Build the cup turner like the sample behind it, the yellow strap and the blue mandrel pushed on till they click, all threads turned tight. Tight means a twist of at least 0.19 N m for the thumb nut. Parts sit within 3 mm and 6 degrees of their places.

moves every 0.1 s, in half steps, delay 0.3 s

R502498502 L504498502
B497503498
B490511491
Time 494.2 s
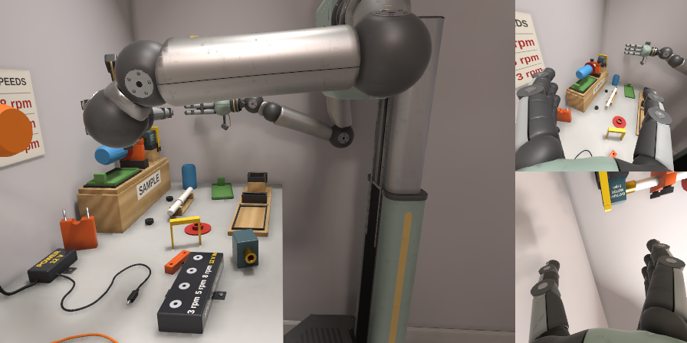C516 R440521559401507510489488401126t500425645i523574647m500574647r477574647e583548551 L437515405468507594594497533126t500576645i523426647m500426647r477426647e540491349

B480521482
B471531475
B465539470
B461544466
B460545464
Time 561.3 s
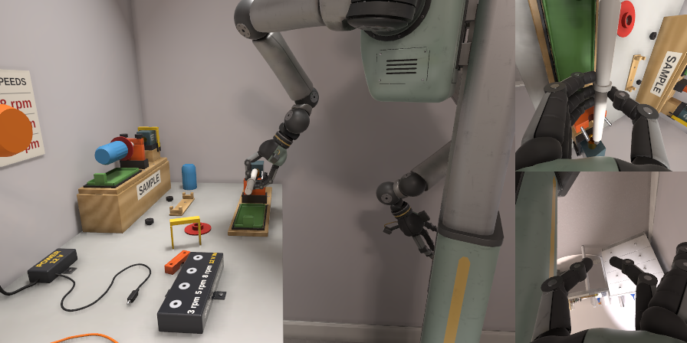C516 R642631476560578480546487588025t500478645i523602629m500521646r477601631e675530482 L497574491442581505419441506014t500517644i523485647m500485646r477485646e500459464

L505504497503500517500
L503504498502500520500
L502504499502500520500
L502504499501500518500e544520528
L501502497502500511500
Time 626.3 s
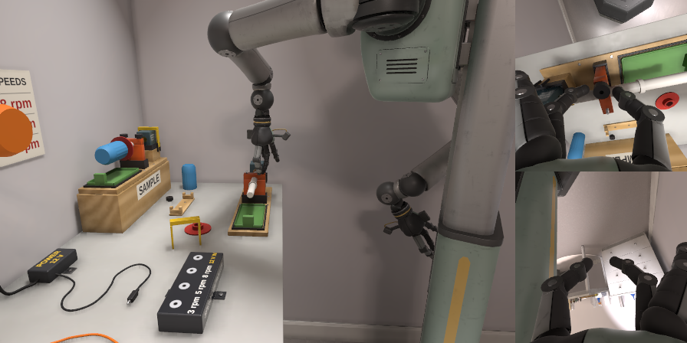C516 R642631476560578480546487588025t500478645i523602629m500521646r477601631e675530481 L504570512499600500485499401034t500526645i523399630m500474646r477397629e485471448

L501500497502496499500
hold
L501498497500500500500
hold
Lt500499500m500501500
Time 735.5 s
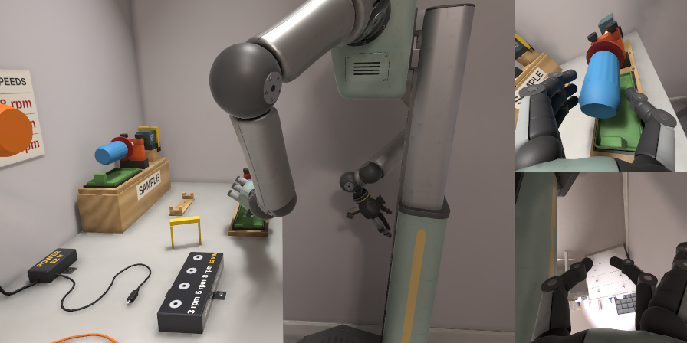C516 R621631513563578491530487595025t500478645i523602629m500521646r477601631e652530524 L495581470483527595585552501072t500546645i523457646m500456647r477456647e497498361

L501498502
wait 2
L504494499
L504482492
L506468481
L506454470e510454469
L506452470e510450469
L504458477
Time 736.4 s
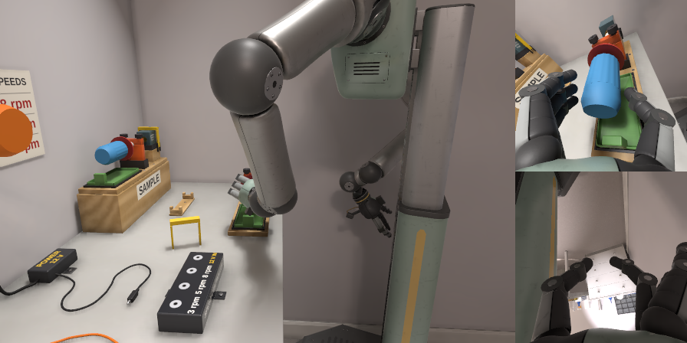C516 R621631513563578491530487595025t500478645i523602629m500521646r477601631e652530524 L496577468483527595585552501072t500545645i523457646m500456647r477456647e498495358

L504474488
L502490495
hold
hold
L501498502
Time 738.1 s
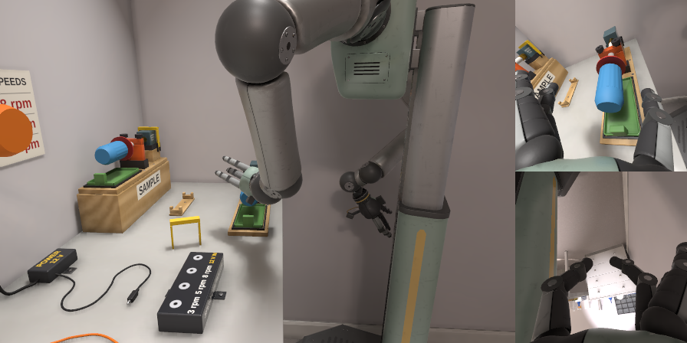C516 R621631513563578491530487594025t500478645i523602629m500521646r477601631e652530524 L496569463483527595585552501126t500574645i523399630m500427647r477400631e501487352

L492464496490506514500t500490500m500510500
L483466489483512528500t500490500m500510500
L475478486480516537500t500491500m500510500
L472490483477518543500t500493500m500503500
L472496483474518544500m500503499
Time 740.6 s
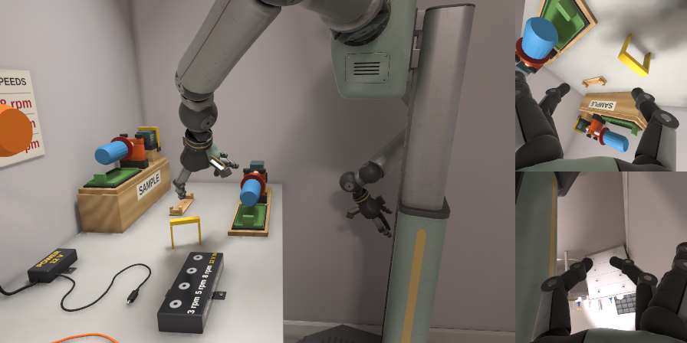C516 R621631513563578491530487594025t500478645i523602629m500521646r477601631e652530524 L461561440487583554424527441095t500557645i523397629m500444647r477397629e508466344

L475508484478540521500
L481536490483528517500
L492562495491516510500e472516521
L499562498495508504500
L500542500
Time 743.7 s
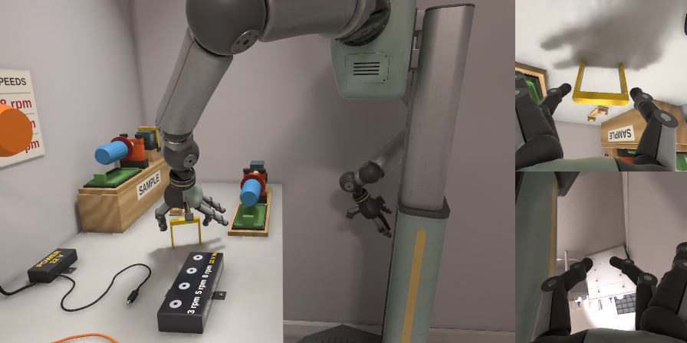C516 R621631513563578491530487595025t500478645i523602629m500521646r477601631e652530524 L452588438488591540404499473088t500553645i523397629m500448647r477397629e492478357

Lm500504500
Lt500498500m500504500
Lt500497500m500504500
Lt500496500m500504500
L501494502m500504500
L501480502t500501500m500500499
L503462501t500485499i500503503m500525496r500503503
L504434500t500467494i500506505m500548485r500506505
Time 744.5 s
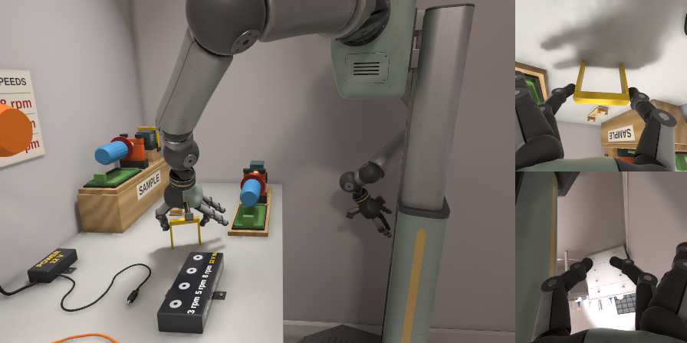C516 R621631513563578491530487595025t500478645i523602629m500521646r477601631e652530524 L452588438488591540404499473076t500548645i523397629m500455647r477397629e492477357

L503410501t500454486i500506505m500561471r500506505
L503398501t500455487i500506505m500560472r500506505
L503392501t500453485i500506505m500562469r500506505
L503388503i500506505r500506505
L507396512i500507505m500563469r500507505
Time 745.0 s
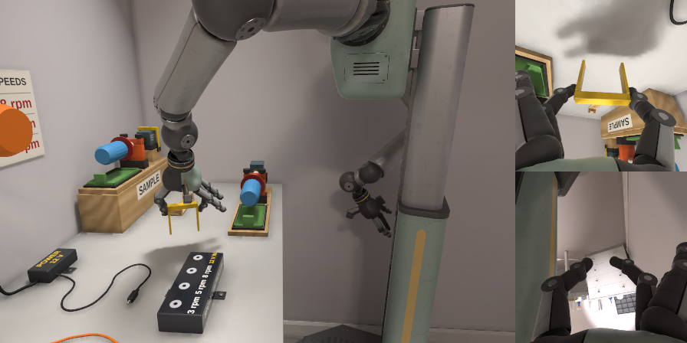C516 R621631513563578491530487595025t500478645i523602629m500521646r477601631e652530524 L452570438488591540404499472070t500546645i523403634m500458646r477403634e496471352

L519418540499504498500
L532444569499508498500e461492527
L538472590498508501500e443498547
L541490600498508501500i500502501r500502501e434504559
L545500603500510500500e433506566
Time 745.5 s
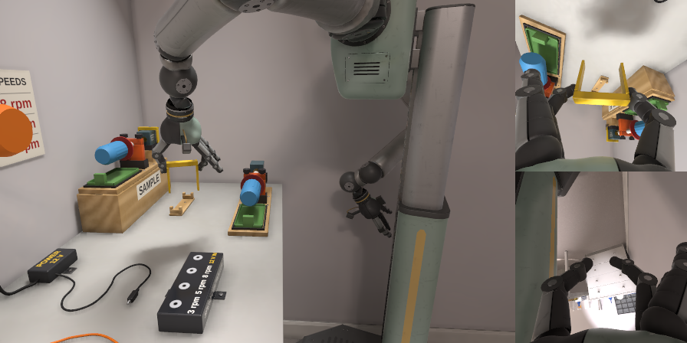C516 R621631513563578491530487594025t500478645i523602629m500521646r477601631e652530524 L455547444489591541403500474070t500545645i523411640m500458646r477411640e496466352

L546500600500510500500e434512576
L545498598500510500500i500503502r500503502e437514583
L546498600502510499500e442512590
L545498598502508499500e447506599
L546498600500508500500i500501500r500501500
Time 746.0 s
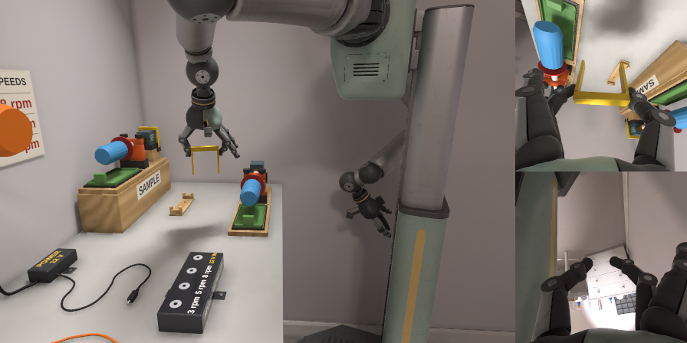C516 R621631513563577491530487595025t500478645i523602629m500521646r477601631e652530525 L467545473492591541401499483070t500545645i523413641m500458646r477413641e478468371

L546498600500510500500
L546498600500510500500
L545498598500510500500i500502501r500502501
L546498600502510499500i500504502r500504502
L546498600503508501500e491500612
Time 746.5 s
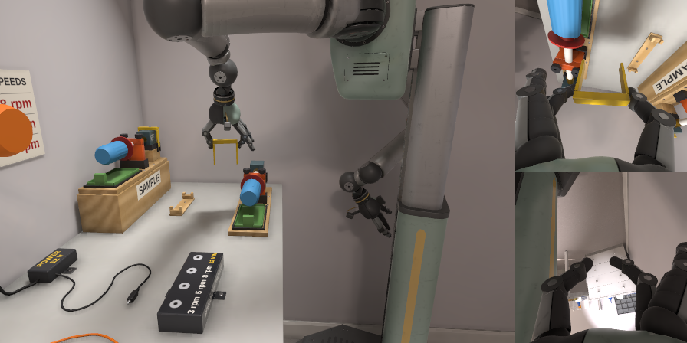C516 R621631514563578491530487595025t500478645i523602629m500521646r477601631e652530524 L477545498496591541400500491070t500545645i523416643m500458646r477416643e465470400

L545498598501508502500
L545498598500510500500
L544498597500510500500i500502501r500502501
L543504593500508500500
L538514586502508499500
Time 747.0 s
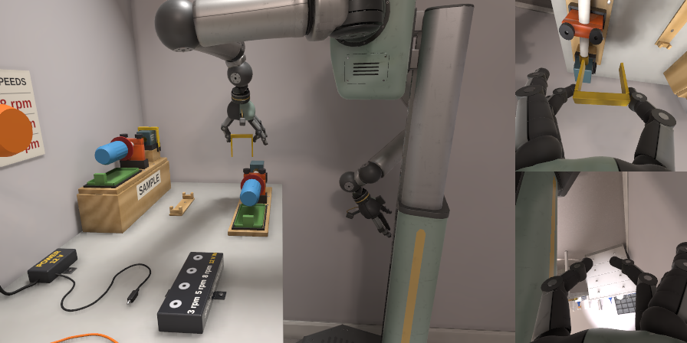C516 R621631514563578491530487595025t500478645i523602629m500521646r477601631e652530525 L489545525499591542400499500070t500545645i523419644m500458646r477419644e463471430

L529536562502506499500
L518554536
L509564514e513534519
L505564502e508532505
L500554496
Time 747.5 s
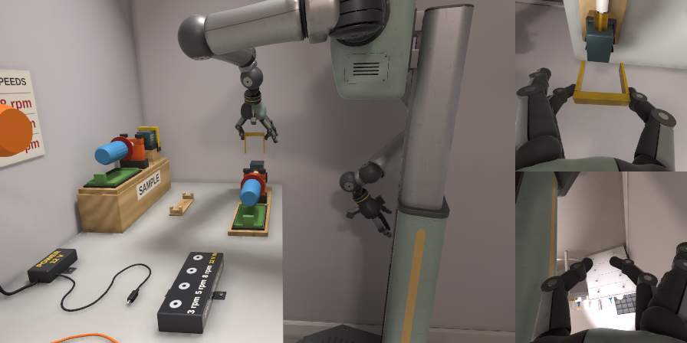C516 R621631514562578491530487595025t500478645i523602629m500521646r477601631e652530525 L499551547503591541400500506070t500545645i523421645m500458646r477421645e469476450

L500542496
L499522498
hold
hold
hold
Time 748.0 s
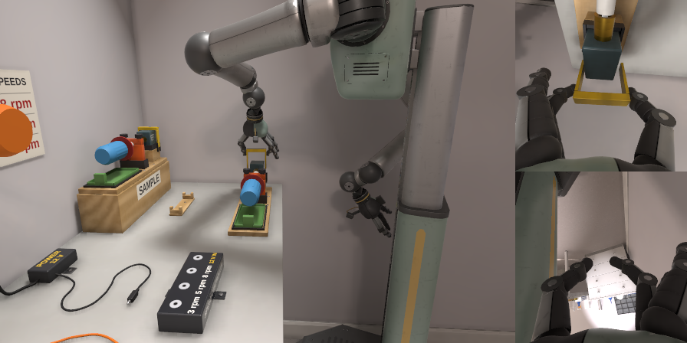C516 R621631514562578491530487595025t500478645i523602629m500521646r477601631e652530525 L499565548503591541400500506070t500545645i523421645m500458646r477421645e470483451

hold
hold
L500498494
hold
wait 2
L506506500498500501500
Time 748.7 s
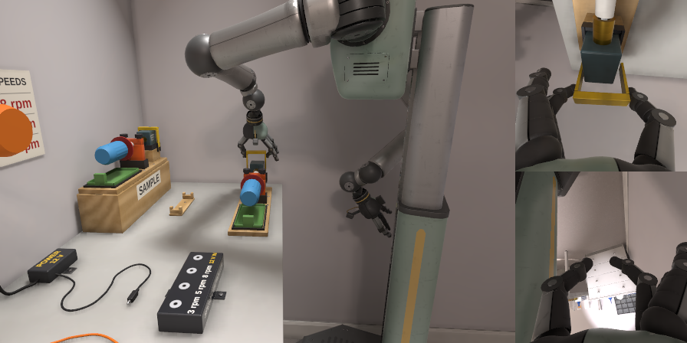C516 R621631514563578491530487595025t500478645i523602629m500521646r477601631e652530525 L499566548503591542400500506070t500545645i523421645m500458646r477421645e470483450

L511514502
L509518501499500503500
L504518499
L501520497
L501520497
L501512497
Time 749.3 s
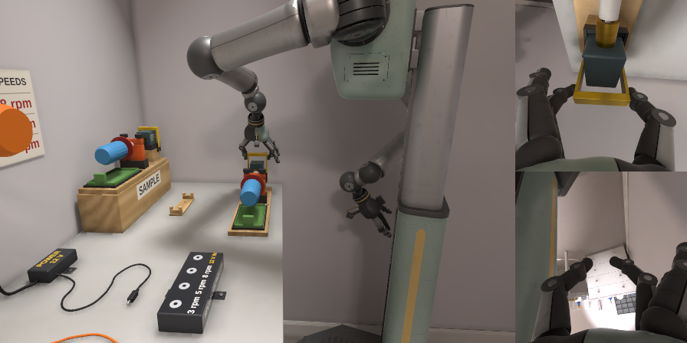C516 R621631514562578491530487595025t500478645i523602629m500521646r477601631e652530525 L500569548501591541400499506070t500545645i523421645m500458646r477421645e471485452

hold
hold
hold
L503508497
L502518495498500501500
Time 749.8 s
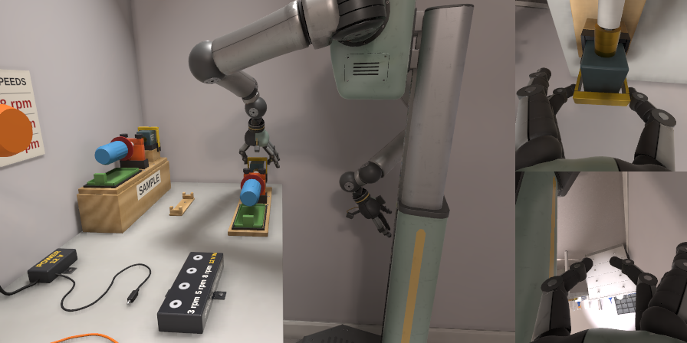C516 R621631514562578491530487595025t500478645i523602629m500521646r477601631e652530525 L500572548501591541400499506070t500545645i523421645m500458646r477421645e472486452

L502524493
L502532493496500500500
L501534491
L502530493
L502520493
L502510495
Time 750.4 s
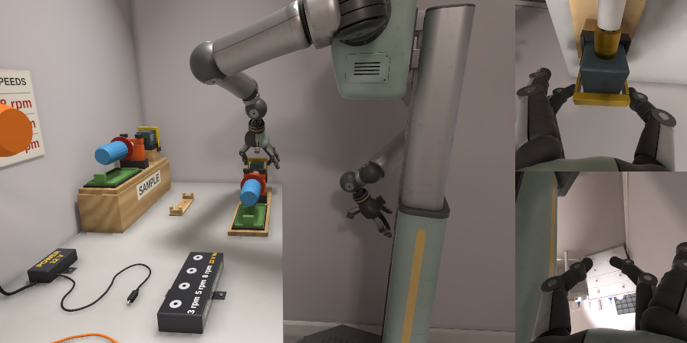C516 R622631513562578491530487595025t500478645i523602629m500521646r477601631e652530524 L500573548501591541400498506070t500545645i523421645m500458646r477421645e472487452

L501500497
L502490499
L502490499
L502490499
hold
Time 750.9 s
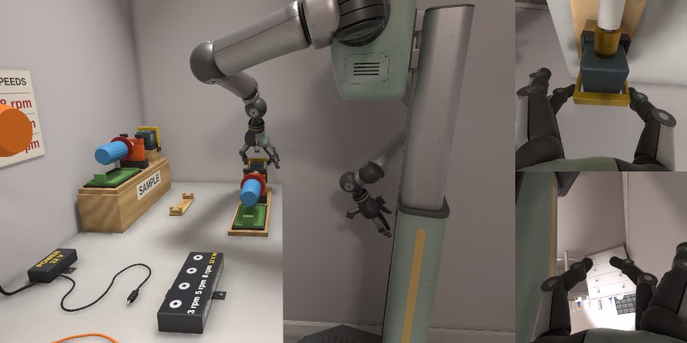C516 R621631514563578491530487595025t500478645i523602629m500521646r477601631e652530525 L500573548502592539400499506070t500546645i523421645m500458646r477421645e472487453

hold
Lt500475496m500536491
Lt500500499m500500501
Lt500501500
Lm500500499
Lt500500501m500501499
L500498496t500500501m500500499
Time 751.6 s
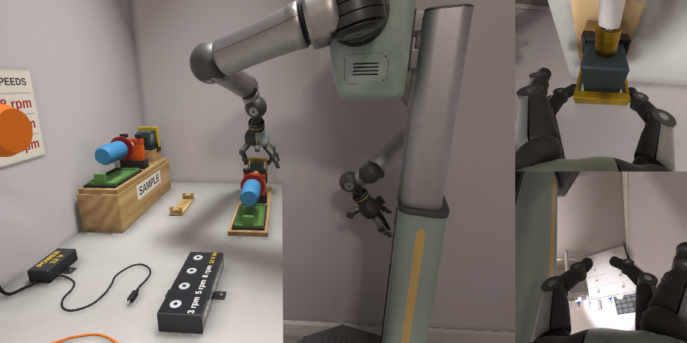C516 R621631514563578491530487595025t500478645i523602629m500521646r477601631e653530525 L500572548502592539400499506073t500547645i523421645m500457647r477421645e472486453

L502488493t500504500i500498499m500496500r500498499
L501474491t500509500i500488493m500490500r500488493
L500454489t500511499i500483490r500483490
L501440485t500506500i500483489m500495500r500483489
L503434480t500502500i500489492r500489492e484456487
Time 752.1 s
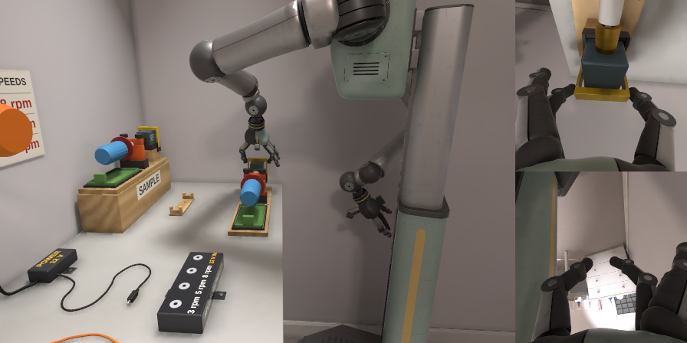C516 R621631514563578491530487595025t500478645i523602629m500521646r477601631e652530525 L500570548501592539400499506079t500550645i523420645m500454646r477420645e472485453

L506436476t500499500i500494495r500494495
L510436471t500498500
L512440464t500497499i500496496r500496496
L515442460t500497500
L514450458i500496496r500496496
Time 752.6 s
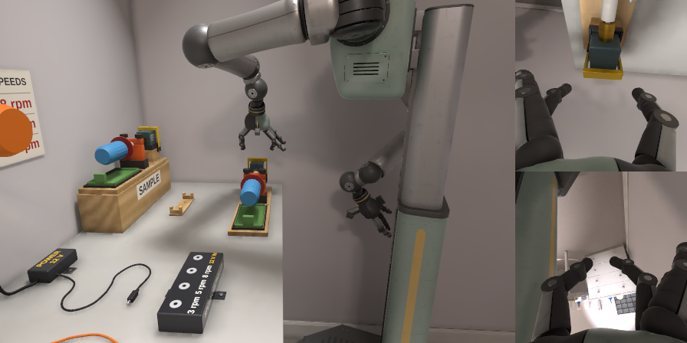C516 R621631514563578491530487595025t500478645i523602629m500521646r477601631e652530524 L501552543501592539400499506093t500557645i523402633m500447646r477402633e468475449

L513460467i500498498r500498498
L511472477i500495496
L507484489
L502494495i500497497r500498498
Li500497497
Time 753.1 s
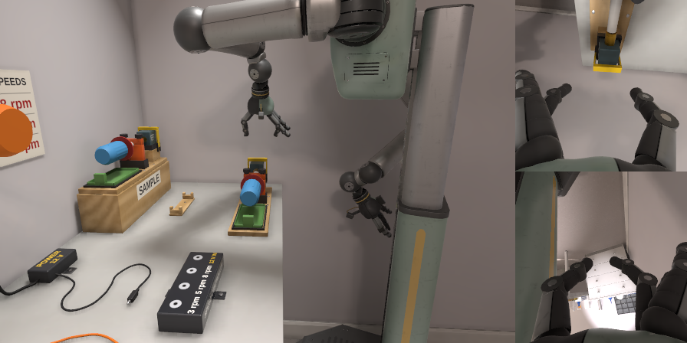C516 R621631514563578491530487595025t500478645i523602629m500521646r477601631e652530524 L504541534501592539400499506090t500555645i523402634m500447646r477403634e466468444

Li500497497r500497497
Li500497498
Lr500495496
L502500499i500497497
hold
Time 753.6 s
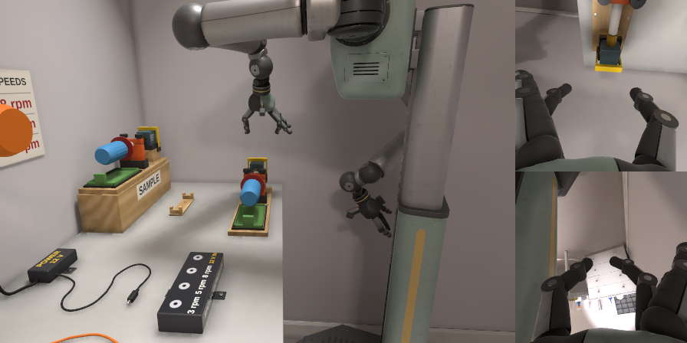C516 R621631514563578491530487595025t500478645i523602629m500521646r477601631e652530525 L505540534502592539400499506090t500555645i523401632m500447646r477405636e466468444

Lr500496496
Lr500496497
hold
hold
hold
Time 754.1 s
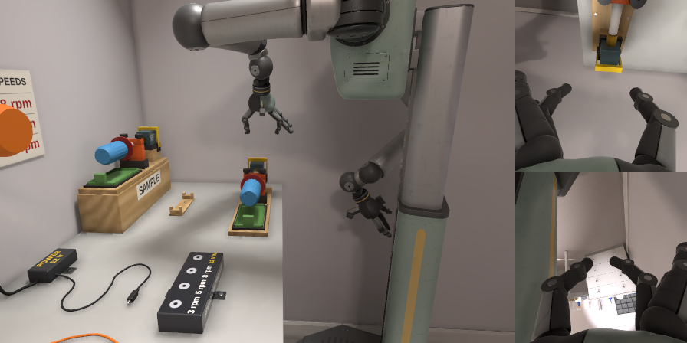C516 R621631514563578491530487595025t500478645i523602629m500521646r477601631e652530525 L505540534502592539400499506090t500555645i523398629m500447646r477401632e466468444

hold
hold
hold
hold
hold
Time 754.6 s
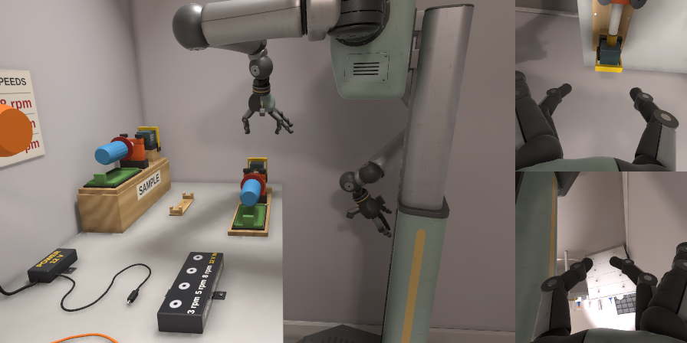C516 R621631514563578491530487595025t500478645i523602629m500521646r477601631e652530525 L505540534502592539400499506090t500555645i523397629m500447646r477398629e466468444

hold
hold
hold
hold
hold
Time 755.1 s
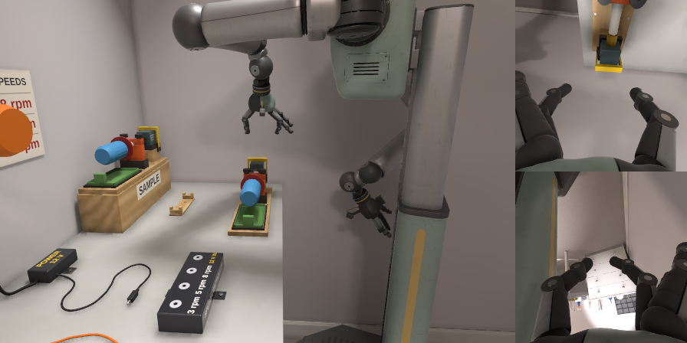C516 R621631514563578491530487595025t500478645i523602629m500521646r477601631e652530524 L505540534502592539400499506090t500555645i523397629m500447646r477398629e466468444

done
